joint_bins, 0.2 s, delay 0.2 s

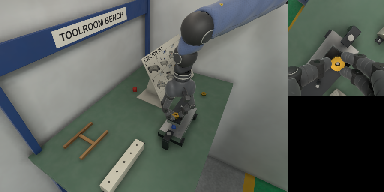R joints 120 42 -114 121 -77 17 123, 648 -211 143, -1 0 -100, 72 69 0, 16, tips 0 -20 176, 15 19 177, -15 19 177. Torso joints 632. Base. Camera 419 265 655, 50 -59 -63, -77 -64 -1

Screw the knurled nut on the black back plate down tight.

134 127 120 130 135 128 186 1 128 128 128 128 128 128 128 128 128 128 128 128 128
